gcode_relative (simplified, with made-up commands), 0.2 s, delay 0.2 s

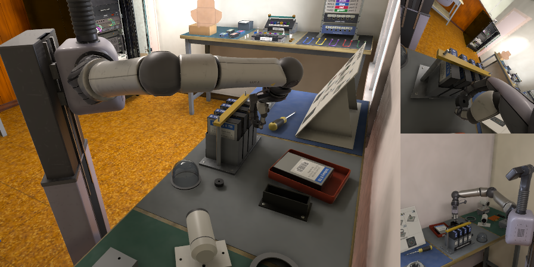R 508 -238 159, 0 0 -100, -11 99 0, 20, tips 12 23 104, 21 56 105, 6 55 105, -8 36 47. Base. Camera 217 -936 554, 15 85 -50, 98 -19 -3

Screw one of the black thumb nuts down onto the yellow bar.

G91 G1 X5.6 Y46.7 Z14.7 A0.0 B0.1 C9.4 S4.9
